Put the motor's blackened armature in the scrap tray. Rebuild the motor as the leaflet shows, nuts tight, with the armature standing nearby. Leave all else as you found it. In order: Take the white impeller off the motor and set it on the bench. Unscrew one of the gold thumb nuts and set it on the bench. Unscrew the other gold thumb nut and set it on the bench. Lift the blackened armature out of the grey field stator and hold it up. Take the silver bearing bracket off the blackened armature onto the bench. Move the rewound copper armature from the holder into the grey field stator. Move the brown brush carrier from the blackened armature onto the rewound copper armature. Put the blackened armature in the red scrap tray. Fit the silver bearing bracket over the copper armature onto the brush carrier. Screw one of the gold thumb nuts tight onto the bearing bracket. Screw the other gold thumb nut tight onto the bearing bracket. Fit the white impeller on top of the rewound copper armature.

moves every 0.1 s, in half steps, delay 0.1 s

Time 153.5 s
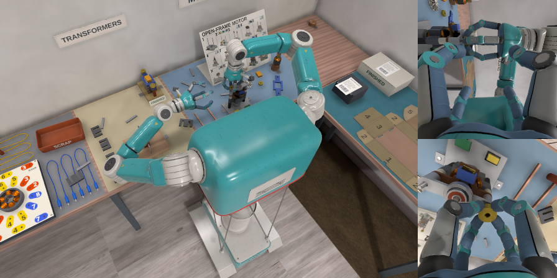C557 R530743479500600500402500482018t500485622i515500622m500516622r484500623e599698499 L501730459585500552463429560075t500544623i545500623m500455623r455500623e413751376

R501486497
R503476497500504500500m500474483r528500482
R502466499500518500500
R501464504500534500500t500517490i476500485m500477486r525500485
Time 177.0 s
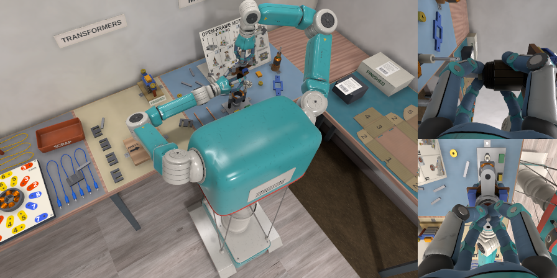C557 R539706485500600500476500403000t500494622i508500620m500507622r494500621e609667489 L540731483586500551464429561034t500534622i514500622m500486621r467500622e433734416

Rt502529474i464498460m503464465r534497465
Rt502529474i464498460m503464465r534497465
R501494497t502529475i464498461m503464465r534497465
Rt502529475i464498461m503464465r534497465
Rt502529475i464498461m503464465r534497465 Lm500531476
Rt502529475i464498461m503464465r534497465
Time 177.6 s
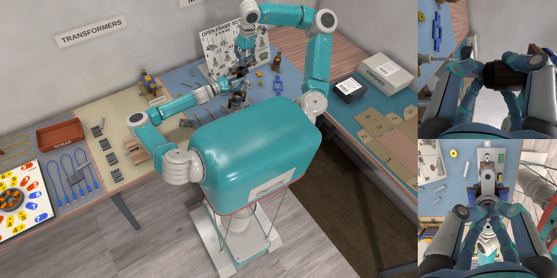C557 R539705485500600500476500403000t500494622i508500620m500507622r494500621e609667489 L540731483586500551464429561034t500534622i514500622m500486621r467500622e433734416

R501500497t501527477i466499465m502467469r532498469
Rt501513492i481498488m502482489r517498489
Rt500499500i500500501m500500501r500500501
Rt500498500i501500500m500502500r498500500
Rt500497499i502500499m500503499r497500499
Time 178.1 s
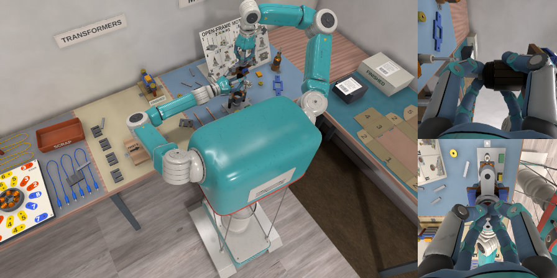C557 R539705485500600500476500403003t500492623i509500621m500509623r493500622e609667489 L540731483586500551464429561034t500534622i514500622m500486621r467500622e433734416

Rt500497499i503500499m500503499r497500499
Rt500490500i511500501m500511500r489500500
Rt500482501i523500502m500521500r480500501
Rt500476501i522500502m500528500r479500502
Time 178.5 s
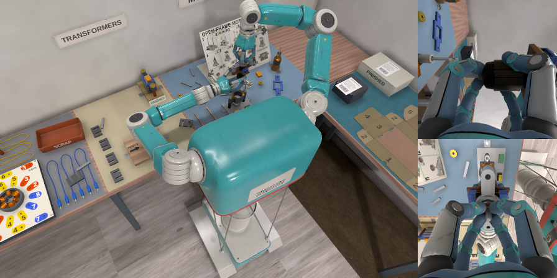C557 R539705485500600500476500403015t500485622i516500621m500514622r487500622e609667489 L540731483586500551464429561034t500534622i514500622m500486621r467500622e433734416

Rt500485500i513500501
Rt500493500m500509500 Li466499473m500531477r536499481
Rm500499500r496500500
Rm500496501 Li466499473r536499481
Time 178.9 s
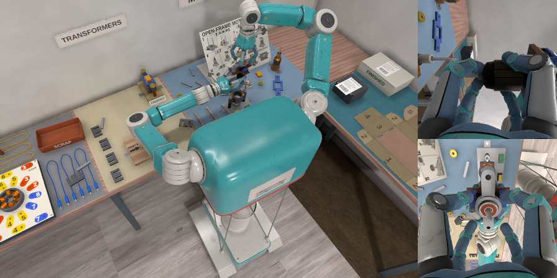C557 R539706485500600500476500403056t500467623i532500623m500537622r469500623e609667489 L540731483586500551464429561034t500534622i514500622m500486622r467500622e433734416

Li466499473r536499481
Li466499473r536499481
Li466499473r536499481
Li466499474m501530478r536499482
Li466499474r536499482
R501504497500504500500 Li466499474m501530478r536499482
R501514497500512500500 Li466499474m501530478r536498481
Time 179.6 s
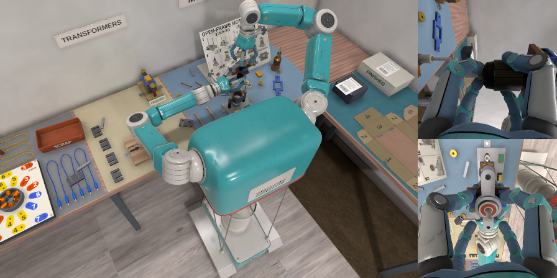C557 R539706485500600500476500403053t500467623i532500623m500533623r468500623e609667489 L540731483586500551464429561034t500534622i514500622m500486622r467500622e433734416

R501520497500516500500 Li466499474m501530478r536498481
R501518497500516500500 Li466499474m501530478r536498481
R501510497500512500500 Li466499474m501530478r536498481
Li466499474m501530478r536498481
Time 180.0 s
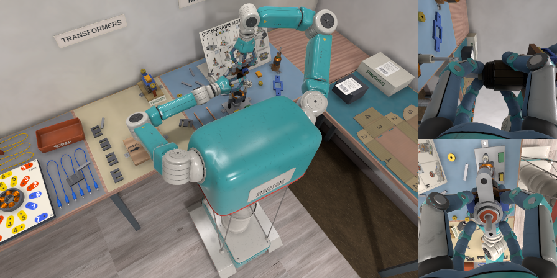C557 R539710485500600500465500406053t500467623i532500623m500533623r468500623e610668489 L540731483586500551464429561034t500534622i514500622m500486622r467500622e433734416

Li466498474m501530478r536498481
R501498497 Li466498474m501530478r536498481
Rt500501500i499500500m500498500r502500500 Li466498474m501530478r536498481
Rt500505500i496500500m500495500r505500500 Li466498474r536498481
Rm500495500 Li466498474r536498481
Rt500505500i496500500m500495500r505500500 Li466498474m501530479r536498481
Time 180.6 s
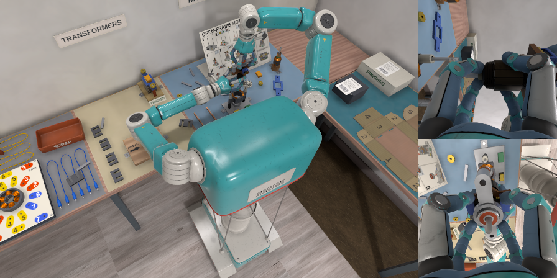C557 R539710485500600499464500407047t500469623i530500623m500530623r470500623e610668489 L540731483586500551464429561034t500534622i514500622m500486622r467500622e433734416

Rt500505500i496500500m500495500r505500500 Li466498474m501530479r536498481
Rt500505500i496500500m500495500r505500500 Li466498474m501530479r536498481
Rt500504500i496500500m500495500r505500500 Li466498473m501530478r536498480
Rt500505500i496500500m500495500r505500500 Li466498473m501530478r536498480
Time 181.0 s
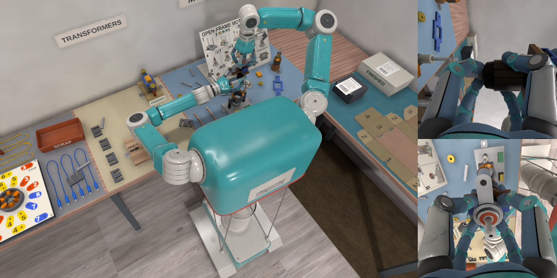C557 R539710485500600499464500407037t500475623i526500623m500525623r475500623e610668489 L540731483586500551464429561035t500534622i514500622m500486622r467500622e433734416

Rt500499500i499500501m500499500r501500500 Li466498473m501530478r536498480
Rt500508497i489500496m500487495r512500495 Li466498474m501530479r536498481
Rt500519491i474500487m500472485r527500485 Li466498474m501530479r536498481
Rt500528483i463500475m500462473r537500473 Li466498474m501530479r536498481
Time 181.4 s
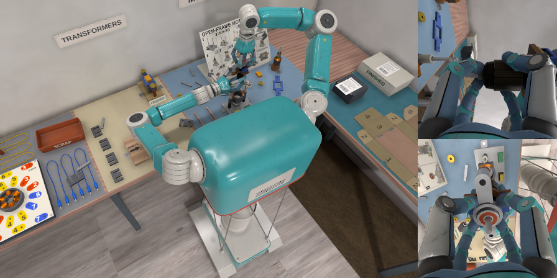C557 R539710485500600499464500407033t500477623i524500623m500524623r477500623e610668489 L540731483586500551464429561035t500534622i514500622m500486622r467500622e433734416

Ri464500475m500462473r537500473 Li466498474m501530479r536498481
R501496497i465500476 Li466498474m501530479r536498481
Rm500463474r536500474 Li466498474m501530479r536498481
Li466498474m501530479r536497481
Li466498474m501530479r536497481
Li466498474m501530479r536497481
Li466498474m501530479r536497481
Li466498474m501530479r536497481
R501494497 Li466498474m501529479r536497481
Li466498474m501529479r536497481
Li466498474m501529479r536497481
Li466497474m501529479r536497481
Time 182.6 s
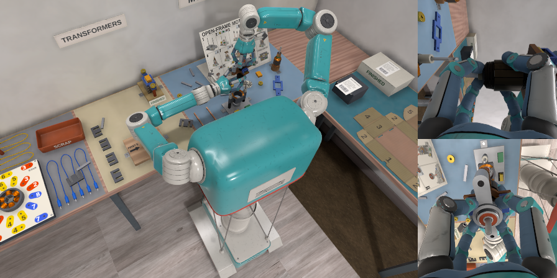C557 R539710485500600499464500407030t500479622i522500622m500523623r478500622e610668489 L540731483586500551464429561034t500534622i514500622m500486622r467500622e433734416

Li466497474m501529479r536497481
R501494497500492500500 Li466497474m501529479r536497481
R499490498500466500500 Li466497473m501529479r536497480
R499488498501440502500 Li466497473m501529479r536497480
R499486498501430502500 Li466497473m501529479r536497480
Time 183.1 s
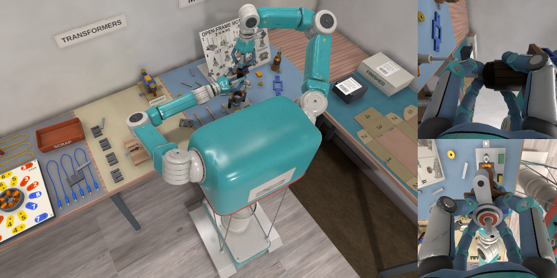C557 R539710485501600499480499402030t500479622i522500622m500523623r478500622e610669490 L540731483586500551464429561034t500534622i514500622m500486622r467500622e433734416

R501484497500450500500 Li466497473m501529479r536497480
R501482497502510499500 Li466497473m501529479r536497480
R501482497502566499500 Li467497473m501529479r536497480
R501482497500590500500 Li467497473m501529479r536497480
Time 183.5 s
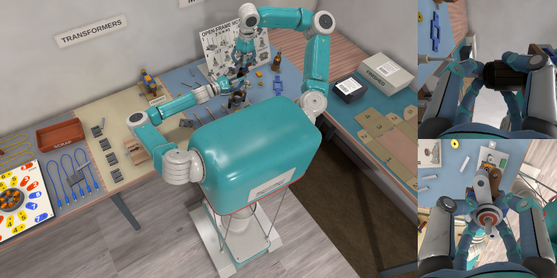C557 R539709485501600500494500400030t500479622i522500622m500523623r478500622e609670491 L540730483586499551463429560034t500534622i514500622m500486622r467500622e433734416

R501482497500596500500 Li467497473m501529479r536497480
R501482497500596500500 Li467497473m501529479r536497480
R501482497501584502500e505476485 L499508498i467497473m501529479r536497480
R501484497500548500500e504480488 Li467497473m501529479r536497480
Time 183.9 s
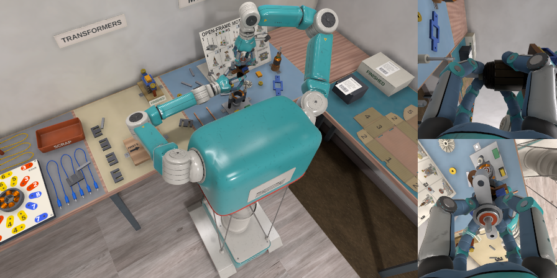C557 R539708485501600499431500427030t500478622i522500622m500522623r478500622e610666488 L540729483586499551463429560034t500534622i514500622m500486622r467500622e433734416

R501486497500516500500 Li467497473m501529479r536497480
Li467497473m501529479r536497480
Li467497473m501529479r536497480
R501486497500488500500 Li467497473m501529479r536497480
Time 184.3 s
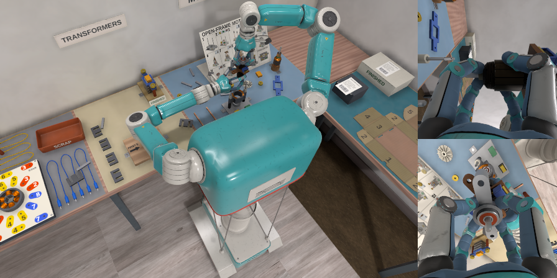C557 R539707485500600499422500437030t500478622i522500622m500522623r478500622e610664487 L540729483586499551463429560034t500534622i514500622m500486622r467500622e432734416

R499486498500454500500 Li467497473m501529479r536497480
R499486498501422502500 Li467497474m501529479r536497480
R500486500501408502500 Li467497474m501529479r536497480
R502484499501406502500 Li467497474m501529479r536497480
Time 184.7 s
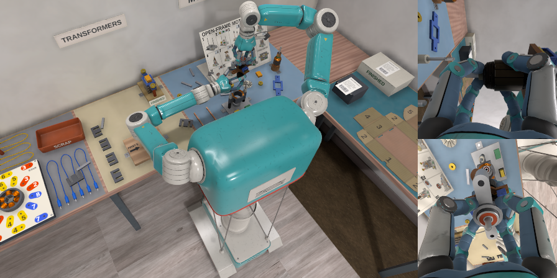C557 R539707485500600499452500412030t500479622i522500622m500522623r478500622e610666488 L540729483586499551463429560034t500534622i514500622m500486622r467500622e432734416

R499484498500404500500 Li467497474m501529479r536497480
R499486498500428500500 Li467497474m501529479r536497480
R501486497500496500500 Li467497474m501529479r536497480
R503484497500562500500m499463474r536500475 Li467497474m501529479r536497480
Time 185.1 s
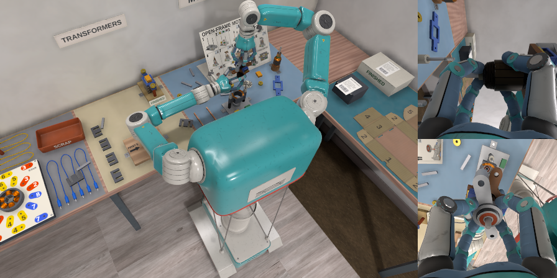C557 R539706485500600499506499400030t500479622i522500622m500523623r478500622e609669490 L540729483586499551463429560034t500534622i514500622m500486622r467500622e433734416

R502484495502590499500m499463474 Li467497474m501529480r536497480
R501484497502594499500m499463474 Li467497474m501529480r536497480
R499486498500596500500m499463474e504472483 Li467497474m501529480r536497480
R501484497498572501500m499463474 Li467497474m501529480r536497480
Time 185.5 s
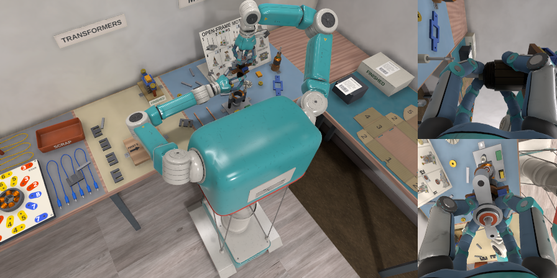C557 R539706485500600500445500416030t500479622i522500622m500522623r478500622e610666489 L540729483586499551463429560034t500534622i514500622m500486622r467500622e433734416

R501484497500504500500m499463474 Li467497474m501529480r536497480
R501484497500438500500m499463474 Li467497474m501529480r536497480
R500486500500410500500m498463474 Li467497474m501529480r536497480
R500486500501406502500m498463474 Li467497474m501529480r536497480
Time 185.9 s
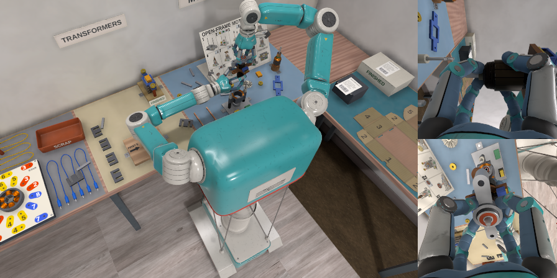C557 R539705485501600499453500412030t500479622i522500622m500522623r478500622e610665488 L540729483586499551463429560034t500534622i514500622m500486622r467500622e433734416

R499484498501406502500m498463474 Li467497474m501529480r536497480
R499484498500426500500m498463474 Li467497474m501529480r536497480
R501486497500496500500m498463474 Li467497474m501529480r536497480
R501486497500562500500t500525485m498463474 Li467497474m501529480r536497480
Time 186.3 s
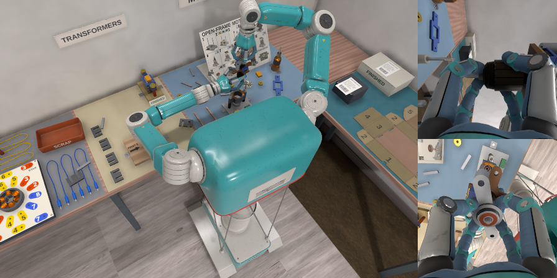C557 R539704485500600499506499400030t500479622i522500622m500523623r478500622e608669490 L540729483586499551463429560034t500534622i514500622m500486622r467500622e432734416

R503484497500592500500m498463474 Li467497474m501529480r536497480
R501484497500596500500m498463474e506470483 Li467497474m501529480r536497480
R501484497500596500500m498463474r536501475 Li467497474m501529480r536496480
R500484496500570500500m498463474r536501475 Li467497474m501529480r536496480
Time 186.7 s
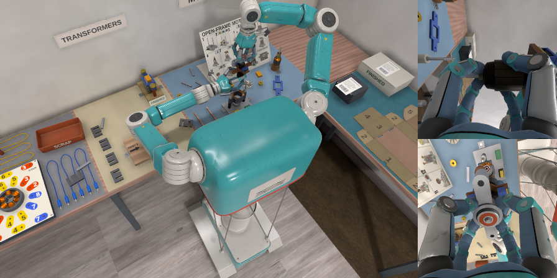C557 R539704485500600500444500417030t500478622i522500622m500522623r478500622e610665488 L540729483586499551463429560034t500534622i514500622m500486622r467500622e432734416

R501486497500502500500m498463474r536501475 Li467497474m501529480r536496480
R501486497500438500500m498463474r536501475 Li467497474m501529480r536496480
R500484500500410500500m498463474r536501475 Lt500474489i467497474m501529480r536496480
R499484498500404500500m498463474r536501475 Li467497474m501529480r536496480
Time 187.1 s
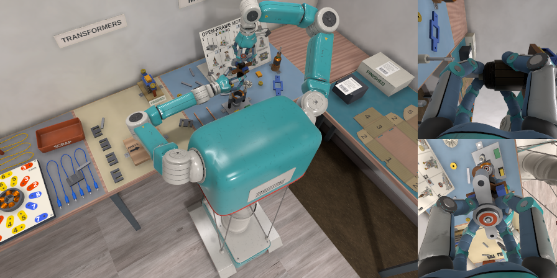C557 R539703485500600499452500412030t500478622i522500622m500522623r478500622e610664487 L540729483586499551463429560034t500534622i514500622m500486622r467500622e433734416

R499486498501404502500m498463474r536501475 Li467497474m501529480r536496480
R501486497501428502500m498463474r536501475 Li467497474m501529480r536496480
R501484497500498500500m498463474r536501475 Li467497474m501529480r536496480
R501484497499562498500m498463474r536501475 Li467497474m501529480r536496480
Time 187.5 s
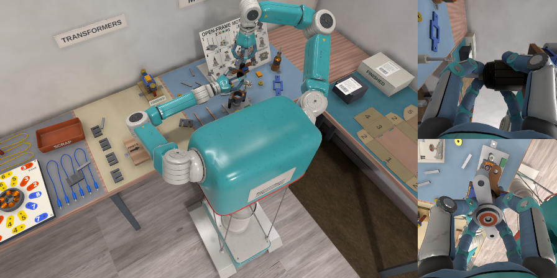C557 R539703485500600499506499400030t500479622i522500622m500522623r478500622e608668490 L540729483586499551463429560034t500534622i514500622m500486622r467500622e433734416

R501484497500590500500m498463474r536501475 Li467497474m501529480r536496480
R503484497500596500500m498463474r536501475e508472482 Li467497474m501529480r536496479
R503484497500596500500m498463474r536501475 Li467497474m501529480r536496479
R501484497500572500500i465501476m498463474r536501475 Li467497474m501529480r536496479
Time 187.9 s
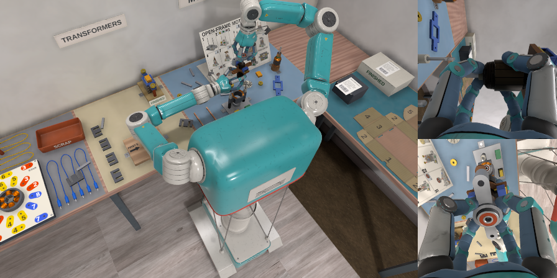C557 R539701485500600500444500417030t500479622i522500622m500522623r478500622e609664488 L540730483586499551463429561034t500534622i514500622m500486622r467500622e433734416

R501494497499502498500i465501476m498463474r536501475 Li467497474m501529480r536496480
R502496499499438498500i465501476m498463474r536501475 Li467497474m501529480r536496480
R500496500500410500500i465501476m498463474r536501475 Li467497474m501529480r536496480
R499496498500404500500i465501476m498463474r536501475 Li467497474m501529480r536496480
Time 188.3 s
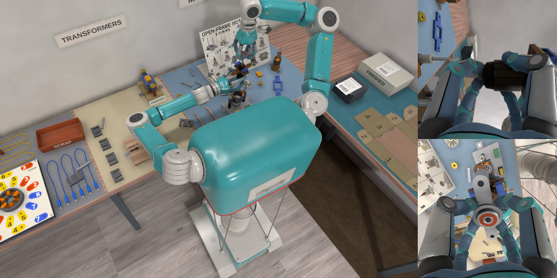C557 R539700485500600499452499412030t500479622i522500622m500522623r478500622e609663487 L540731483586500551464429561034t500534622i514500622m500486622r467500621e433734416

R500496496502404499500i465501476m498463474r536501475 Li467497474m501529480r536496480
R501494497503428501500i465501476m497463474r536501475 L501494497i467497474m501529480r536496480
R501494497500498500500i465501476m497463474r536501475 Li467497474m501529480r536496480
R501494497500562500500i465501476m497463474r536501475 Li467496474m501529480r536496480
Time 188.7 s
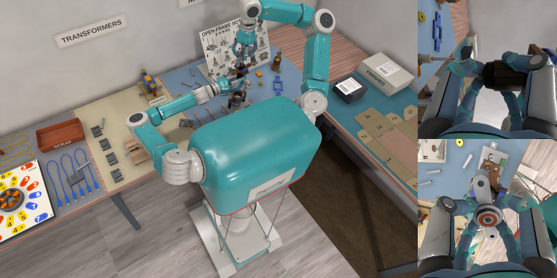C557 R539699485500600500506500400030t500479622i522500622m500522623r478500622e607667489 L540731483586500551464429561034t500534622i514500622m500486622r467500621e433734416

R501494497500592500500i465501476m497463474r536501475e509476486 Li467496474m501529480r536496480
R503494497500596500500i465501476m497463474r536501475 Li467496474m501529480r536496480
R503492497500594500500i465501476m497463474r536501475 Li467496474m501529480r536496480
R500492496500572500500i465501476m497463474r536501475 Li467496474m501529480r536496480
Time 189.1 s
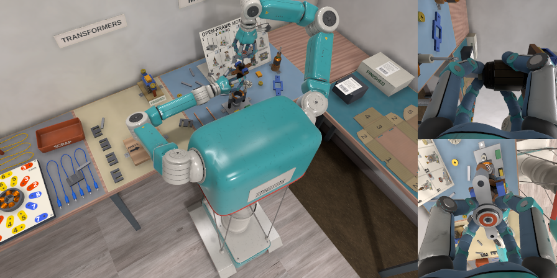C557 R539699485500600500444500417030t500479622i522500622m500522623r478500622e609663487 L540731483586500551464429561034t500534622i514500622m500486622r467500621e433734416

R501494497500502500500i465501476m497463474r536501475 Li467496474m501529480r536496480
R501494497500436500500i465501476m497463474r536501475 Li467496474m501529480r536496480
R500494500500410500500i465501476m497463474r536501475 Li467496474m501529480r536496480
R499494498500404500500i465501476m497463474r536501475 Li467496474m501529480r536496480
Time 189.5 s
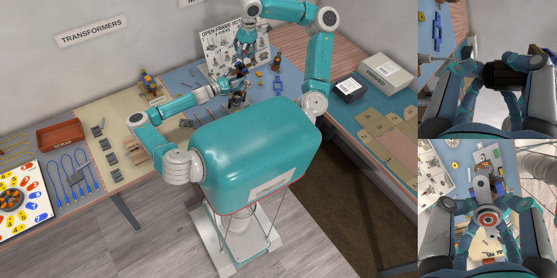C557 R539698485500600500453500412030t500479622i522500622m500522623r478500622e609663487 L540731483586500551464429561034t500534622i514500622m500486622r467500621e433734416

R499494498500406500500i465501476m497463474r536501475 Li467496474m501529480r536496480
R501494497501418502500i465501476m497463474r536501475e496510506 Li467496474m502529480r536496480
R501494497501452502500i465501476m497463474r536501475 Li467496474m502529480r536496480
Ri465501476m497463474r536501475 Li467496474m502529480r536496480
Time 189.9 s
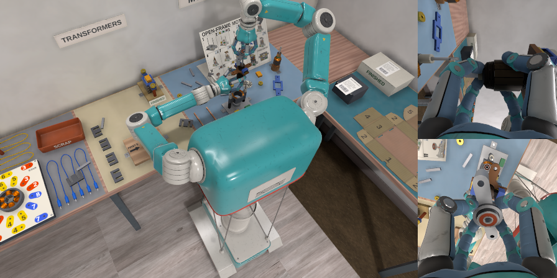C557 R539698485500600499513499401030t500479622i522500622m500522623r478500622e607666489 L540731483586500551464429561034t500534622i514500622m500486622r467500621e433734416

R501496497500498500500i466501476m497463474r536501475 Li467496474m502529480r536496480
Ri466501476m497463474r536501475 Li467496474m502529480r536496480
Ri466501476m497463474r536501475 Li467496474m502529480r536496480
Ri466501476m497463474r536501475 Li467496474m502529480r536496480
Ri466501476m497464474r535501476 Lt500475489i467496475m502526483r535496481
R501488497t499522487i469501480m497466478r533501479 Lt500477491i469496478m502524486r533496483
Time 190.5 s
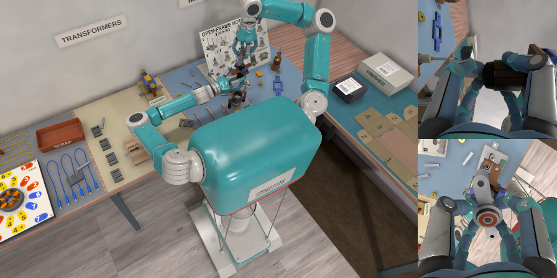C557 R539697485500600499515499401030t500479622i522500622m500522622r478500622e607666489 L540731483586500551464429561034t500534622i514500622m500486622r467500621e433734416

R501474497t499521489i471501482m497468480r531501482e501476487 Lt500478491i471496479m502522487r531495484
R508462499500502500500t499520489i472501483m497469481r530501482e507468480 Lt500479492i472496480m502521488r530495485
R522456500500506500500t499519490i473501484m496470482r529501483e518472480 Lt500480493i472496481m502521488r529495486
R552468507500510500500i473501484m496471483r528501484e547480477 Li473495482m502520489r529495487
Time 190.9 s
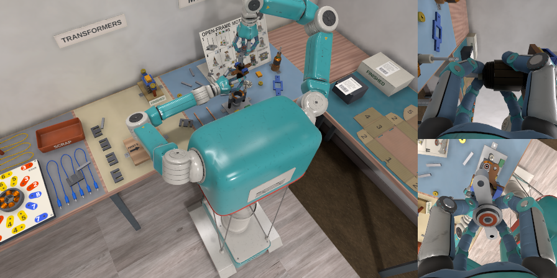C557 R540692485500600499514499401031t500478622i522500622m500522622r478500622e608662487 L540731483586500551464429561035t500534622i514500622m500486622r467500621e433734416

R585484513500514500500i474501485m496471483r528501484e579496477 Lt500481493i473495482m502520488r528495487
R610494516500516500500i474501485m496472483r528501484e601514477 L495496493i473495482m502521488r528495487
R621500518500518500500t499518491i475501485m496472484r528501484 L481496486i473495482m502521487r528495487
R615520519500520500500t499518491i475501486m496472484r528501484 L459498473i474495483m502521488r527495488
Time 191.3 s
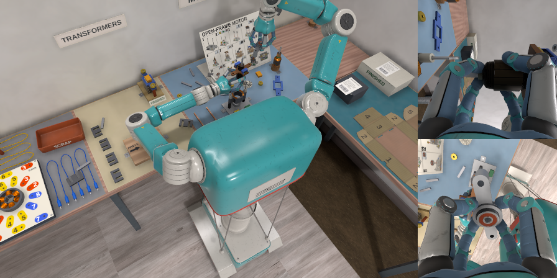C557 R559689489500600499504499400031t500478622i522500622m500522622r478500622e623661482 L539731482586500551464429561035t500534622i514500622m500486622r467500621e432734416

R597546515500520500500t499518491i475501486m496472484r528501484 L439500462i474495482m502521488r527495487
R564578509500520500500t499518491i475501486m496472484r528501484 L428500455t500481494i474495483m502520489r527495488
R532606504498520501500t499518491i475501486m496472484r528501484 L422500451i474495483m502520489r527495488
R512622502497520499500t499518491i475501486m496473484r528501484 L422502451i474495483m502521488r527495488
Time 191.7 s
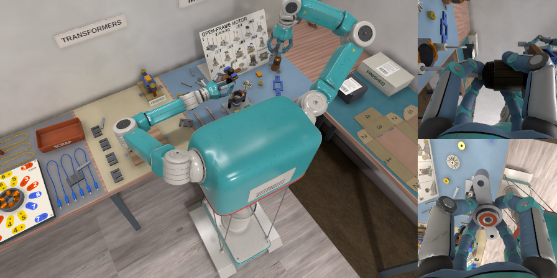C557 R577703492499600499489499401031t500478622i522500622m500522622r478500622e642669476 L525732474586500552464429560035t500534622i514500622m500485622r467500621e422733407

R503626501499518498500t499518491i475501486m496473484r528501484 L428502454i474495483m502521488r527495488
R502628499500518500500t499518491i475501486m496473484r528501484 L441500461i474495483m502521488r527495488
R501626497500518500500t499518491i475501486m496473484r528501484 L461498473i474495483m502521488r527495488
R501626497498518501500t499518491i475501486m496473484r528501484 L481496486i474495483m502521488r527495488
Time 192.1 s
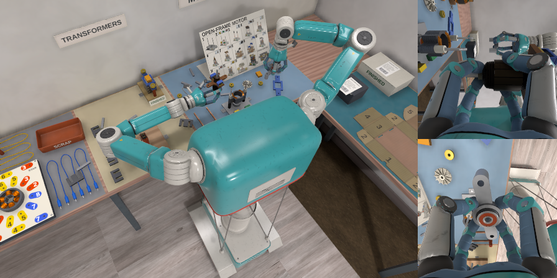C557 R577734492500600498474498404031t500478622i522500622m500522622r478500622e648679477 L511733465586500552464429560035t500534622i514500622m500486622r467500621e409727391

R500626500498518501500t499518491i475501486m496473484r528501484 L494496496t500482494i474495483m502521488r527495488
R500624500500516500500t499518491i475501486m496473484r528501484e487530522 Li474495483m502521488r527495488
R500620500500510500500t499518491i475501486m496473484r528501484 Li474495483m502521488r527495488
R499598498501504502500t499518491i475501486m496473484r528501484 Li474495482m502521488r527495488
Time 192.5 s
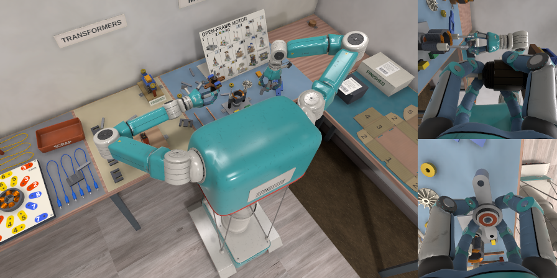C557 R577758492500600497464497407031t500478622i522500622m500522622r478500622e647685480 L510733465586500551464429561035t500534622i514500622m500486622r467500621e408727391

R501578497t499518491m496473485r528501485 Li474495482m502521488r527495488
R502552499t499518491m496473485r528501485 Li474495482m502521488r527495488
R502532499502500499500t499518491i475501486m496473485r528501484 Li474495482m502521488r527495488
R502514499t499518491i476501486m496473484r528501484 Li474495482m502521488r527495488
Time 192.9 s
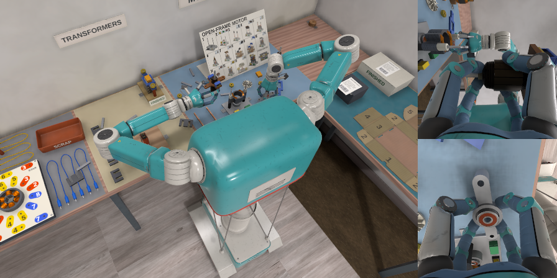C557 R577774492499600497463497407031t500478622i522500622m500522623r478500623e644691484 L510733465586500551464429561035t500534622i514500622m500486622r467500621e408726391

Rt499518491i476501487m496473485r528501484 Li474495482m502521488r527495488
R501500497t499518491i476501487m496473485r528501484 Li474495482m502521488r527495488
Rt499518491i476501487m496473485r528501484 Li474495482m502521488r527495488
Rt499518491i476501487m496473485r528501484 Li474495482m502521488r527495488
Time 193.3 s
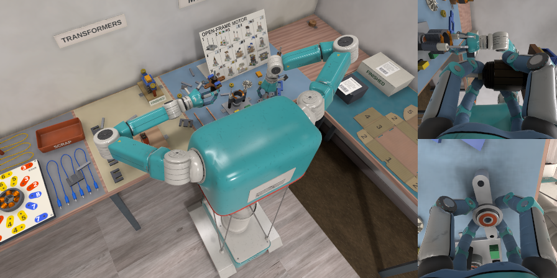C557 R577775492499600498463498407031t500478622i522500622m500522622r478500622e643692485 L510733465586500551464429560035t500534622i514500622m500486622r467500621e408726391

Rt499518491i476501487m496473485r528501484 Li474495482m502521488r527495488
Rt499518491i476501487m496473485r528501484 Li474495482m502521488r527495488
Rt499518491i476501487m496473485r528501484 L500498500i474495482m502521488r526495488
Rt499518491i476501487m496473485r528501484 Li474495482m502521488r526495488
Rt499518491i476501487m496473485r528501484 Li474495482m502521488r526494488
Rt499518491i476501487m495473485r528501484 Li474495482m502521488r526494489
Rt499518491i476501487m495473485r528501484 Li474495482m502521488r526494489
R502496499500500500500t499518491i476501487m495473485r528501484 Li473495482m502521488r526494489
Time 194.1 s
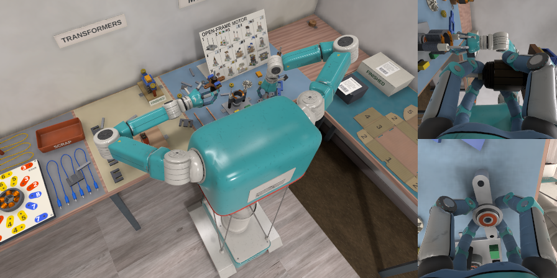C557 R577775492499600498463498407031t500478622i522500622m500522622r478500622e643692485 L510733465586500551464429560035t500534622i514500622m500486622r467500621e408727391

Rt499518491i476501487m495473485r528501484 Li473495482m502521488r526494489
Rt499518491i476501487m495473485r528501484 Li473495482m502521488r526494489
R499498498t499518491i476501487m495473485r528501484 L501496497i473495482m502521488r526494489
Rt499514494i481501491m498479490r522501489 Li473495482m502521488r526494489
Rt500505498i493500497m499492497r508500497 Li473495482m502521488r526494489
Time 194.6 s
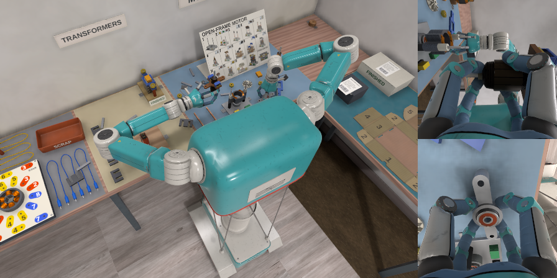C557 R577775492499600498463498407031t500478622i522500622m500522623r478500623e644692485 L510733465586500551464429561035t500534622i514500622m500486622r467500621e408727391

Rt500499500i501500500m500501500r499500500 Li473495482m502521488r526494489
Rt500498500i502500500m500502500r498500500 Li473495482m502521488r526494489
Rt500497500i503500500m500503500r497500500 Li473495482m502521488r526494489
Rt500496500i503500500m500503500r496500500 Li473495482m502521488r526494489
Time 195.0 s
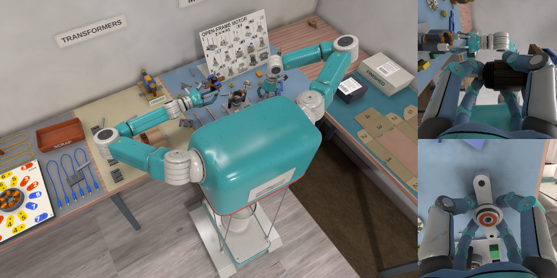C557 R577775492499600498463498407036t500476623i525500622m500525623r476500623e643692485 L510733465586500551464429560035t500534622i514500622m500486622r467500621e408727391

Rt500493500i506500500m500506500r493500500 Li473495482m502521488r526494489
Rt500495500 Li473495482m502521488r526494489
Rr496500500 Li473495482m502521488r526494489
Ri502500501 Li473495482m502521488r526494489
